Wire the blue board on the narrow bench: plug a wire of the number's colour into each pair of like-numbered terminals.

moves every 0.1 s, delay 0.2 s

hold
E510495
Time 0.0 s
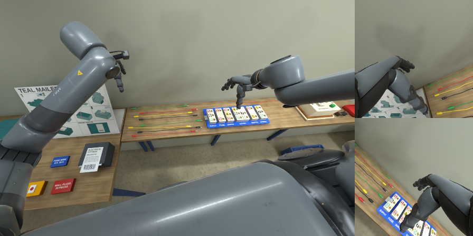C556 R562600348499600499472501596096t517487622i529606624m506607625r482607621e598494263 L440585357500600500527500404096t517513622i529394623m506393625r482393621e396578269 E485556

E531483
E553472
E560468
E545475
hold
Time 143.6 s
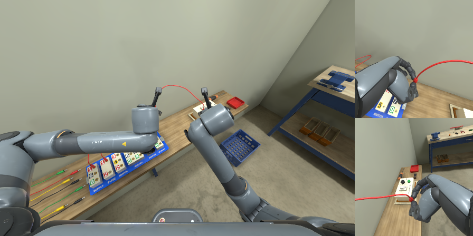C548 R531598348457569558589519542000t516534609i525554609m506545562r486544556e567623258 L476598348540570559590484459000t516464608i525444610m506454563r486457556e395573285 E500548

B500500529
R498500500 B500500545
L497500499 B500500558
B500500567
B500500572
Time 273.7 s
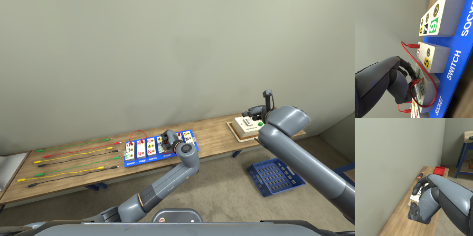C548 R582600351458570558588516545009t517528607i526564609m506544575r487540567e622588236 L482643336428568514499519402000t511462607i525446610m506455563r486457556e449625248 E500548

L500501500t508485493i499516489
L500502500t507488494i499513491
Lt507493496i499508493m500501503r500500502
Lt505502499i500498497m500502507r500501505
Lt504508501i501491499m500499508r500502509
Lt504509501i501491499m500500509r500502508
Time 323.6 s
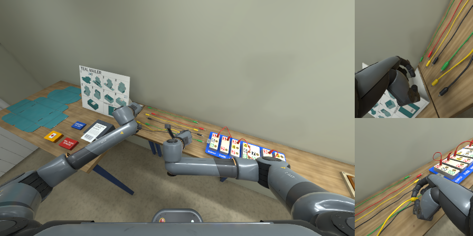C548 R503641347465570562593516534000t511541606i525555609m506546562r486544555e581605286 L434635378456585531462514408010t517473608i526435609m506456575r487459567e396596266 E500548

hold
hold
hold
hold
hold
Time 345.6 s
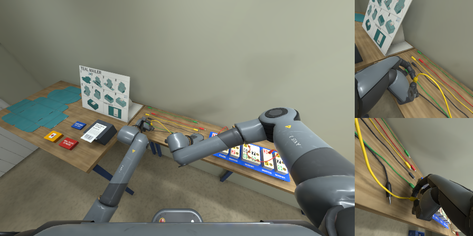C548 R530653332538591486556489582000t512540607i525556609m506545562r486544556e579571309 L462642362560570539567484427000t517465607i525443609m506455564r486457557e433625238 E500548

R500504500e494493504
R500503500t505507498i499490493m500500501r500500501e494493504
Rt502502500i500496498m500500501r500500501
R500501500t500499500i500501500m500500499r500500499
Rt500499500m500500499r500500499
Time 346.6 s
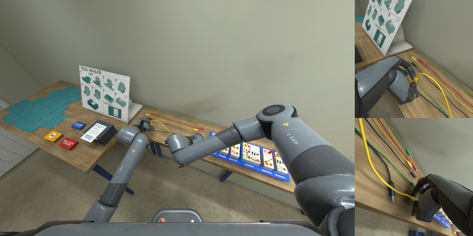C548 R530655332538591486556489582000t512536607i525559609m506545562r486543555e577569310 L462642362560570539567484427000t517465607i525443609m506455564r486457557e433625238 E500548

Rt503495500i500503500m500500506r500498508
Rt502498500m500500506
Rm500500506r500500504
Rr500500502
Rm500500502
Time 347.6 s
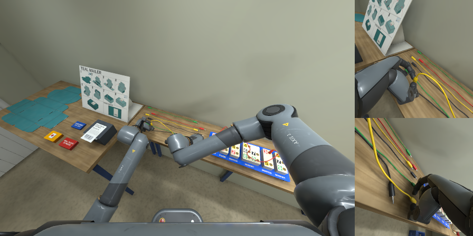C548 R530655332538591486556489582012t517527608i526566609m506544575r487540567e577569310 L462642362560570539567484427000t517465607i525443609m506455564r486457557e433625238 E500548

R500498500
R500491500500498499500e500488503 L500502500t502493497i500507496m500500501
R500483500500496498500e496475507 L500503500t502489495i499511494
R500473499499490495500e493463509 L500504499t503488494
R501468499498484492500e491459508 L499505499m500500499
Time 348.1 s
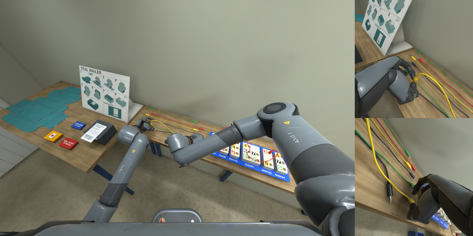C548 R530653332539591487554489584012t517527608i526566609m506544575r487540567e576567311 L462642362560570539567484427000t517465607i525443608m506455565r486457557e433625238 E500548

R501471499498484491500 L500504500t503487494i499512493r500500499
R501479499498488493500 L500503500
R501490500499493496500
L500501500
R500500500
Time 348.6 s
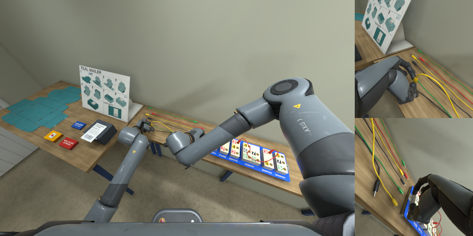C548 R531639332552585495531486594012t517527608i526566609m506544575r487540567e574551314 L462644362560570539567484427000t517464608i525444609m506455564r486457556e434625238 E500548

hold
hold
hold
hold
hold
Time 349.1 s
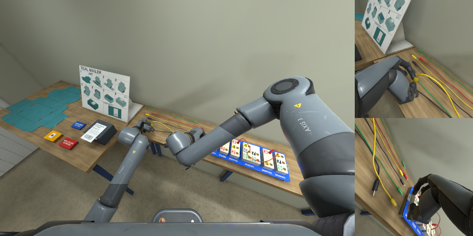C548 R531639332553585496530486594012t517527608i526566609m506544575r487540567e574550314 L462644362560570539567484427000t516464608i525444609m506455564r486457556e433625238 E500548

hold
hold
hold
R500503499499501498500t500499500i500501500e491500503
R500507499499501494500e482499504
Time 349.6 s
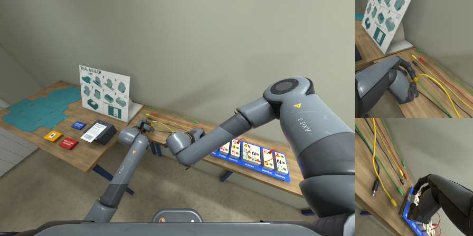C548 R531639332553585496530486594012t517527608i526566609m506544575r487540567e574550314 L462644362560570539567484427000t516464608i525444609m506455564r486457556e433625237 E500548

R499512500498502490500e473503505
R498517499498502487500e463507505
R499524498498502486500e460512503
R499527499498502488500e466520500
R500524499499502493500e479521498
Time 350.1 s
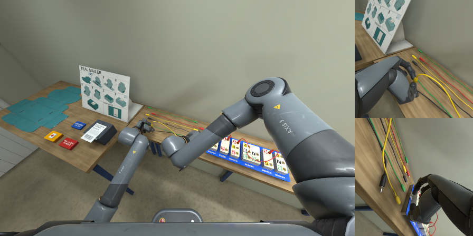C548 R531645332566575492530483594013t517526608i526567609m506544575r487540567e563551315 L462644362560570539567484427000t516464608i525444609m506455564r486457556e433625237 E500548

R500518499500501497500
R501510500
hold
hold
hold
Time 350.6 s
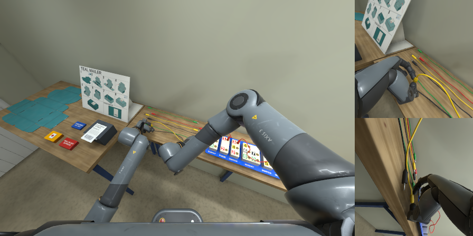C548 R531655331573568490531481593013t517526608i526567609m506544575r487540567e552560315 L462645362560570539567484427000t516464608i525444609m506455564r486457556e433625237 E500548

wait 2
R500501500
R500502500
R500502500
R500502500
R500503500
R500503499t500503500i500497500
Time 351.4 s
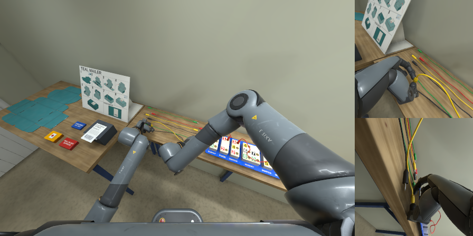C548 R532656332572568490531481593013t517526608i526567609m506544575r487540567e552561315 L462645362560570539567484427000t516464608i525444609m506455564r486457556e433625237 E500548

Rt501505500i500495500
Ri500495500
Rt501503500i500495500
R501502500i500495500
Rt500501500i499495500
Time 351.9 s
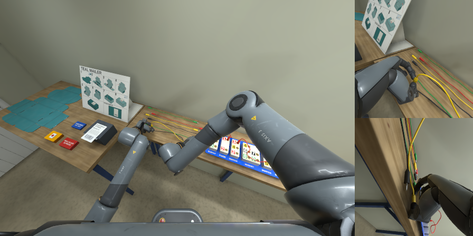C548 R531656332572568490531481593007t517530608i525563609m506544575r487540567e552561315 L462645362560570539567484427000t516464608i525444609m506455564r486457556e434625238 E500548

R500503499t500502500i499495500
Rt500503500i499495500
R500503498t500503500i499495500
Rt500504500i499495500
Rt500500499i500498499
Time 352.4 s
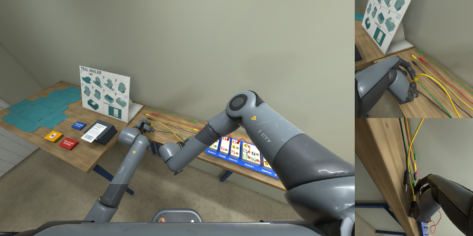C548 R531656332572568491531480593002t517533608i525559609m506544575r487540567e552561315 L462645362560570539567484427000t516464608i525444609m506455564r486457556e433625238 E500548

Rt501503498i500495497m500500498r500500498
Rt501507496i499492495m500500497r500500497
R500502498t501508496i499492496m500500497
Rt501508497i499492497m500500497r500500497
Rt502508497m500500497r500500497
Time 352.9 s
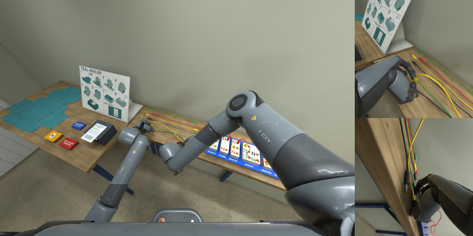C548 R531656332572568490531480593000t517534607i525556608m506544573r487540565e552561315 L462645362560570539567484427000t516464608i525444609m506455564r486457556e433625238 E500548

Rm500500497r500500497
Ri499491496m500500497r500500497
hold
R501501499t503511495i499489494m500500497r500501498
R501494499t505519489i499482488 L501499500
R501485499500500501500t506525484i498477483m500501498r500501499 L502496500500499500500
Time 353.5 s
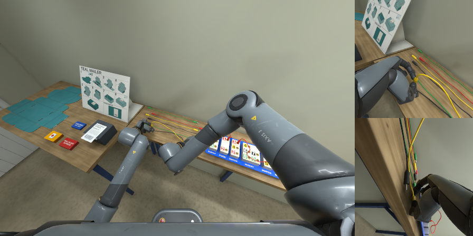C548 R531656332572568490531481593000t516535607i525556608m506544567r487540560e552561315 L462645362560570539567484427000t516464608i525444609m506455564r486457556e433625237 E500548

R501475502501501505500t505524485i498479484m500501498r500501498e506471503 L505488499500498500500
R503469504503502508500t506520488i499481487m500501498e510460503 L508479498500497500500e498500505
R505464505505503513500t507516492i499485490m500500497r500501498e524459500 L511470497500495500500e494502510
R506462506507504518500t507513493i499487491m500501498e539461496 L513466497500494500500t505486493i499513491e501503512
R508458509509504522500t507516491i499484489r500501499 L515464498500495500500e505499515
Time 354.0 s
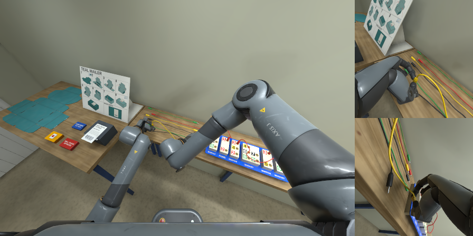C548 R532647333567573491533481592000t513536607i525556609m506545564r487542557e555551316 L464640362559570541569484429000t516464608i525444609m506455564r486457556e434625238 E500548

R510458509509504523500t507519489i499482487m500500501 L515466498500495500500t504487494i499512492e498498518
R509457508509505523500t507521488i498480485 L514466498500495500500e500498520
R508456508509505524500t508523485i498478482e558479471 L513467498500495500500t503486492i499513491e506498520
R509457508510505524500t508525483i498476480 L512467498500494500500t503487493i499512492e501495524
R510460508509505522500t508523485i498478482 L513468497500495500500e499494525
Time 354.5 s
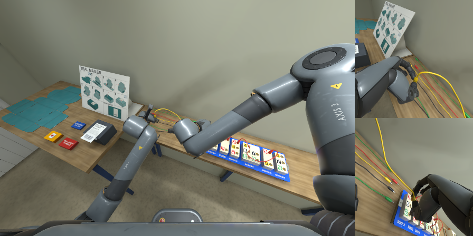C548 R534625337533594499547484587000t514536607i525555610m506545563r486543556e580530309 L471621360554570547576484437000t518465608i525444609m506455564r486457556e434624246 E500548

R507472506506503515500i498478483 L510477498500497500500e502496518
R503486503503502508500t509519489i499482486m500500499 L506488499500498500500
R501494502502501505500t508515492i499485489m500501498r500501499 L503494500
R501494503502501504500t507512494i499488492m500500499 L502495500500499500500
R502494502502501504500i499488491r500500501 L503494499e500498506
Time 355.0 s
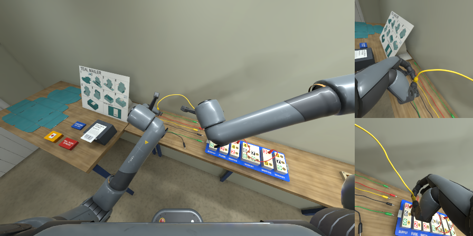C548 R537609341501599510557491582000t514536607i525555610m506545563r486543556e601524295 L476608360550570551580484443000t518465608i525444609m506455564r486457556e435623256 E500548

R503494502502501504500 L504493499500499500500e498497508
R501494501502500505500e509504493 L504494499e498497508
R493496500501498505500e515527496 L504494500500498500500e499497508
R492496500501498505500e520551497 L503494500e499497508
R504494503502502504500t505515492i499487491m500500501e523561490 L504494500e499497508
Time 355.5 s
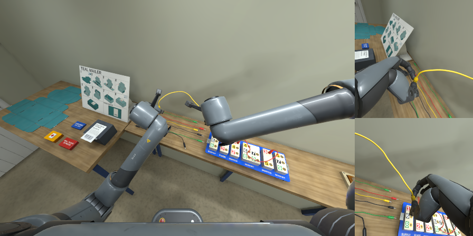C548 R537605342493599514559493581000t516535608i525555609m506545562r486543556e606525291 L478605359550570552581484444000t518465608i525444609m506455564r486457556e435622259 E500548

R514491506503504507500t506517490i499484489e523560480 L508493498500498500500e503497509
R515490508505504511500t506520488i499482487e521555473 L514490497500496500500e506496513
R513490509506504514500t506522487i498480485e517543471 L519488496500496500500e505493518
R512492511507504517500t507525483i499477481e515526470 L522490496500496500500e507492520
R513495516509505520500 L527494495500495500500e508491521
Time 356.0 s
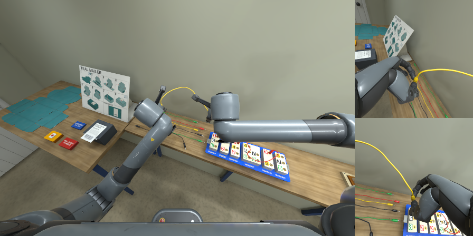C548 R538601344480596518561498579000t517535608i525555609m506545563r486543556e618553283 L482601359547570554584484448000t518465608i525444609m506455564r486457556e436620264 E500548

R514498518510505522500t507523486i499479484 L530497495500494500500e511490521
R514500518509504522500 L528498495500494500500e515492517
R512501515508503519500t507525483i498477481 L523498495500496500500
R508500511506502514500t508526482i499476480 L517498496500497500500
R504500507504502508500 L510500498
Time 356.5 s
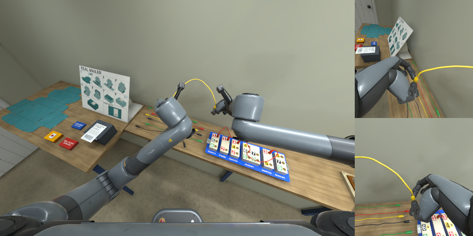C548 R544599353450580533566511574000t516535608i525555609m506545563r486543556e626557266 L496598357542569559588484456000t518465608i525444609m506455564r486457556e441615275 E500548

R501500503502501503500t508523485i499479483
Rt507519488i499482486m500500499r500500498 L500500500
Rt506515491i499486490
Rt506513493i499488492r500500499
Rr500500501
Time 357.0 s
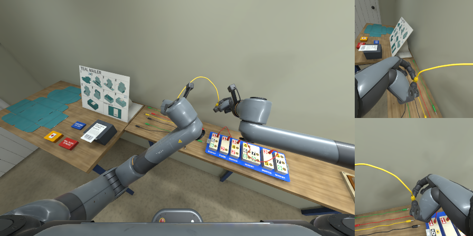C548 R546598357440570539567516573000t516535608i525555610m506545563r486543556e628557262 L501597356540569560590484459000t518465608i525444609m506455564r486457556e446615276 E500548

B500500498
L500500500 B500500490
Rm500500501 B500500475
R501500500 B500500457
R503500499500500501500 L503499499 B500500443
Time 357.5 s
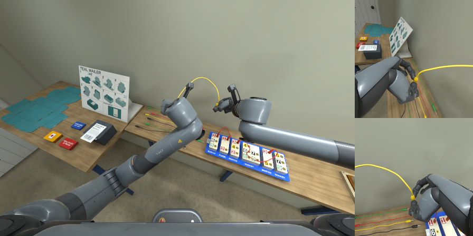C548 R546598357440570539567515573000t517535608i525555609m506545562r486543556e628557262 L501597356540569560590484458000t518465608i525444609m506455564r486457556e446615276 E500548

B500500434
R502499499 B500500429
L500500500 B500500428
B500500430
B500500435
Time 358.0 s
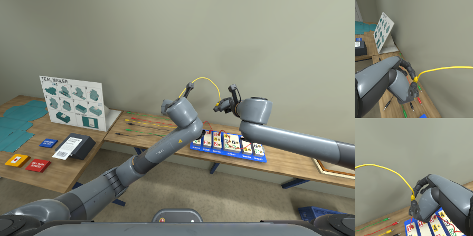C548 R546598357440570539566516573000t517535608i525555609m506545563r486543556e627556261 L501597356540569560590484458000t518465608i525444609m506455564r486457556e445615276 E500548

B500500443
B500500455
R499500500 B500500471
R498500500 L498500500 B500500487
R496500501 L496500500
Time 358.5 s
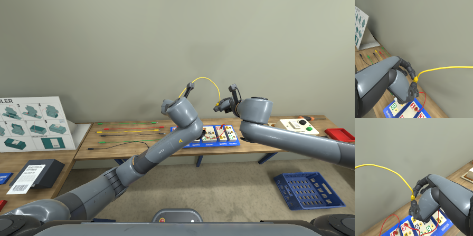C548 R546598357440570539566516573000t517535608i525555609m506545563r486543556e627556261 L501597356540570560590484459000t518465608i525444609m506455564r486457556e445615277 E500548

R497500501
hold
L501500500
hold
hold
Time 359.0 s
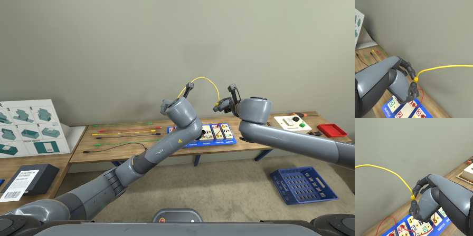C548 R546598357440570539566516573000t517535608i525555609m506545563r486543556e628557262 L501597356540569560590484458000t518465608i525444609m506455564r486457556e446615276 E500548

hold
R497508501
R496519502
R494531504
R492541505 L500501500
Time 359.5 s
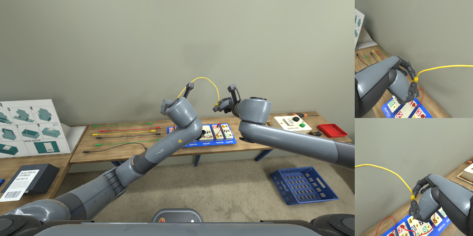C548 R546599357440570539566516573000t517535608i525555609m506545563r486543556e628558262 L501597356540569560590484458000t518465608i525444609m506455564r486457556e446615276 E500548

R489548506e489537508 L500502500
R488551506e487537507 L499503499
R490550505501500500500t504515491i499487491e486535504 L498504499
R492546503t504518490i499485490e487530502 L498505498
R495535502t505520488i499482488e490521501
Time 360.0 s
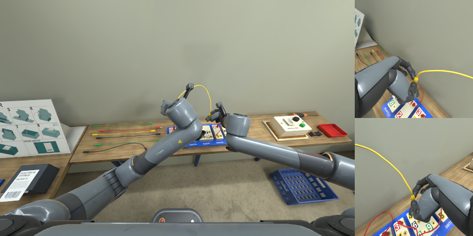C548 R541621360440570539566516573000t517535608i525555609m506545563r486543556e622575266 L501598356540569560590484458000t518465608i525444609m506455564r486457556e445615276 E500548

R498523501i499483488
R499512500t504515491i499486491
Rt504513492i499488492
hold
hold
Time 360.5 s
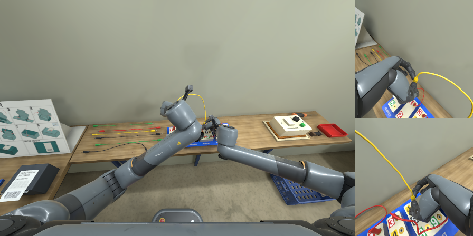C548 R538638361440569540566516573000t517535608i525555609m506545563r486543556e618586266 L500599355540569560590484458000t518465608i525444609m506455564r486457556e445616275 E500548

hold
hold
R500499501
L500500500
hold
hold
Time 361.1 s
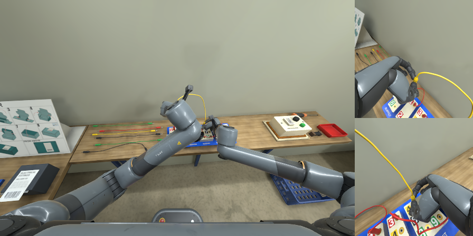C548 R538637361440569540566516573000t517534608i525555609m506545563r486543556e618586266 L500599355540569560590484458000t518465608i525444609m506455564r486457556e445616275 E500548

hold
R501502500
R501504500 Lt502487493i499511493
R501505500
R500504500
R500503500
R500502500
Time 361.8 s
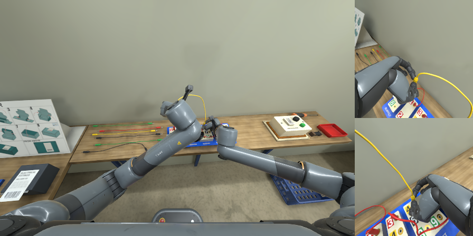C548 R539639361440569540567516573000t517534608i525555609m506545563r486543556e617586266 L500599355540569560590484458000t517464608i525444609m506455564r486457556e445616275 E500548

R500502500
hold
R500501500
R500501500
R500502500
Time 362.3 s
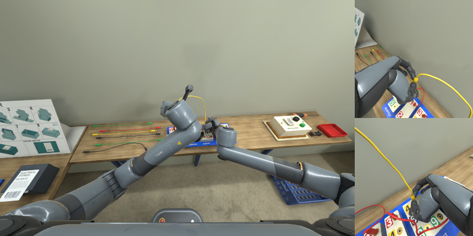C548 R539640362440569540566516573000t517534608i525555609m506545563r486543556e617587266 L500599355540569560590484458000t517464608i525444609m506455564r486457556e445616275 E500548

hold
R500502500
hold
R500502499
hold
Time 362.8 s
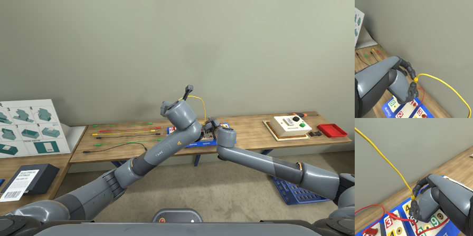C548 R539641362440569540567516573000t517534608i525555609m506545563r486543556e617588266 L500599355540569560590484458000t517464608i525444609m506455564r486457556e445616275 E500548

R500502500
hold
R500500500t503515492i499487492
Rt504518490i499485490
hold
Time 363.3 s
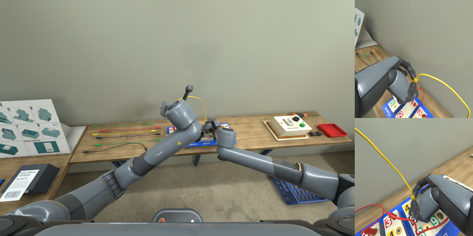C548 R539641362440569540567515573000t517534608i525555609m506545563r486543556e617588266 L500599355540569560590484458000t517464608i525444609m506455564r486457556e445616275 E500548

hold
hold
hold
hold
R500499500t503514493i499488493
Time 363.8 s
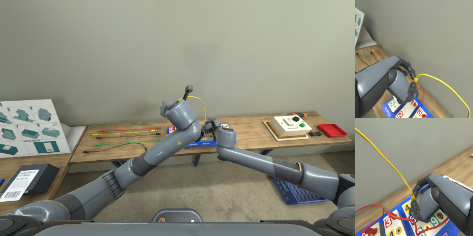C548 R539641362440569540567516573000t517534608i525555609m506545563r486543556e617588266 L500599355540569560590484458000t517464608i525444609m506455564r486457556e445616275 E500548

R499497500
R498497502t504514493
R497499503
R497501502
R498502500
hold
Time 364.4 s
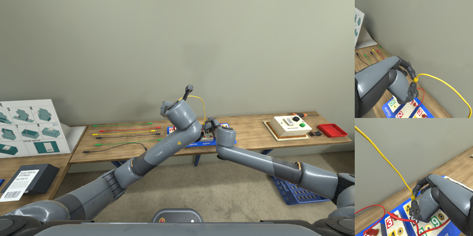C548 R538641362440569540567516573000t517535608i525555609m506545563r486543556e616588266 L500599355540569560590484458000t517464608i525444609m506455564r486457556e445616275 E500548

R500501500
R500501500
R500502500
hold
hold
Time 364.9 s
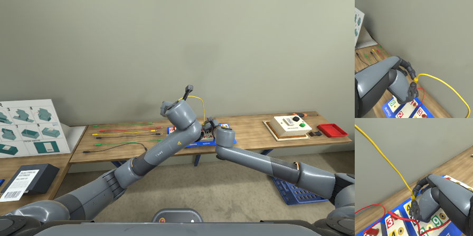C548 R538641362440569540566516573000t517535608i525555609m506545563r486543556e616589266 L500599355540569560590484458000t517464608i525444609m506455564r486457556e445616275 E500548

hold
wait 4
R500501500
R500502500
R500503500
R500503500
